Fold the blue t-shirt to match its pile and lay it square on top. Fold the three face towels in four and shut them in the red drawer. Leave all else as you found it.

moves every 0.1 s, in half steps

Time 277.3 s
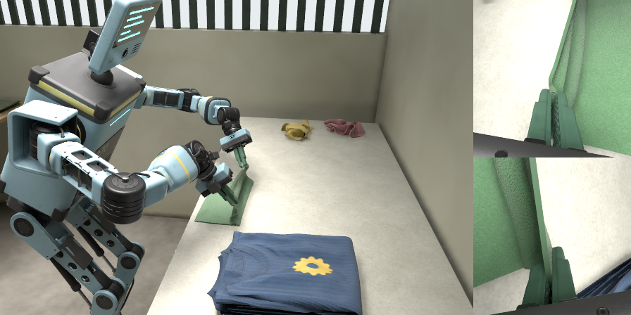C524 R498665534558581506581443490003e431618461 L507658591525565428412547512005e447627692

R529470490505500538500 L546466496506498527500
R525476491507502535500 L542472496506498529500
R523480491507502533500 L540476497508498527500
R523484491504500532500 L536480497508500527500
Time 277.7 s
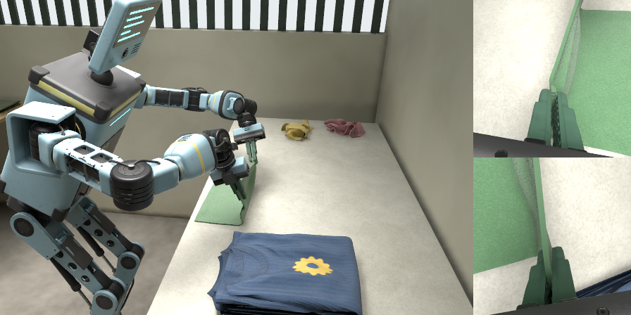C524 R504660532535593509593466488003e436612466 L516652589511571430405528513005e455624682

R519486491504500530500 L532484500506500525500
R515488492504500528500 L528488500505498524500
R513490492503500524500 L524490499507498521500
R511492492503502522500 L522492499507498519500
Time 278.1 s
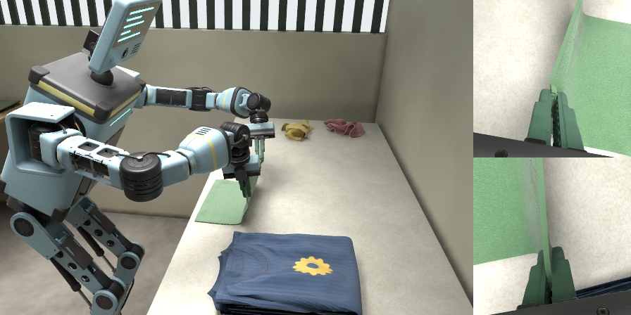C524 R507657532517598511598484488003e441610472 L521649588499573432402511514005e461621672

R511496492503502520500 L520492501504500518500
R509498493502500516500 L516494502504500516500
R507498493502500514500 L514496502504500514500
hold
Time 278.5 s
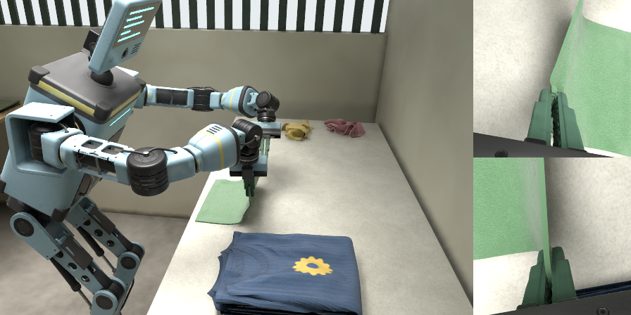C524 R509657531506599513599496487003e444609477 L524648587491573433401501514005e465619665

R501500496501502504500
hold
hold
R499506496499500494500e494496487 L499504506501498496500
